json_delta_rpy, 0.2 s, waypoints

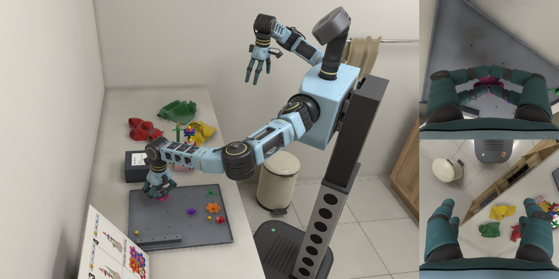R 344 -51 1189, 0 0 -100, 0 100 0, 112, tips 19 -66 131, 19 66 131, -19 66 131, -19 -66 131. L 437 516 885, 0 0 -100, -32 -95 0, 0, tips 19 6 108, 19 -6 108, -19 -9 108, -19 9 108. Base. Camera -180 1256 1855, 40 -70 -59, -85 -53 6

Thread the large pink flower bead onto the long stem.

{"right": {"position": {"x": 0.4, "y": -0.1, "z": -0.2}, "rotation": {"roll": 0.1, "pitch": 0.0, "yaw": 0.0}}, "left": {"position": {"x": 34.3, "y": -33.1, "z": 41.0}, "rotation": {"roll": -0.1, "pitch": 0.1, "yaw": -3.0}, "thumb": {"thumb_x": 0.0, "thumb_y": -2.5, "thumb_z": -1.1}, "index": {"index_x": 0.0, "index_y": 4.9, "index_z": -3.0}, "middle": {"middle_x": 0.0, "middle_y": 6.0, "middle_z": -4.0}, "ring": {"ring_x": 0.0, "ring_y": -5.9, "ring_z": -3.2}}}
